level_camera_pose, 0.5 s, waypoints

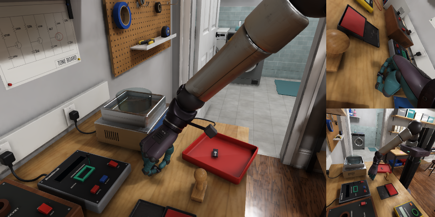R -28 436 460, -11 99 13, -75 0 -66, 4, tips 18 33 106, 18 59 108, 7 44 66, -10 40 59, -21 40 53. Camera 438, -1 45 89, 100 2 0
R493609365489599513425500434004t500500500i500500500m500500500r500500500l500500500

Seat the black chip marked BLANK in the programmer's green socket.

R493606365489599513425500434000t500503499i501496498m500501499r499501499l500501499
